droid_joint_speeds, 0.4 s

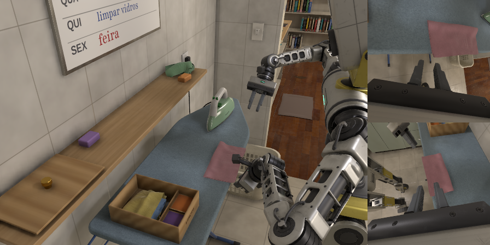R joints 107 88 -110 130 -62 52 -58, 341 -199 1080, 17 68 -71, 98 -7 16, 24. L joints 46 61 -83 140 25 -55 74, 333 103 936, 47 -44 -77, -34 -89 30, 24. Torso joints 485. Base. Camera 236 941 1653, 30 -81 -50, -94 -33 -2

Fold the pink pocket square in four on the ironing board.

[0.02, 0.06, 0.05, 0.00, 0.17, 0.01, 0.02, 0.78, -0.26, 0.06, 0.16, -0.03, -0.15, 0.22, 0.57, 0.78, 0.000, 0.000, 0.000, 0.000]
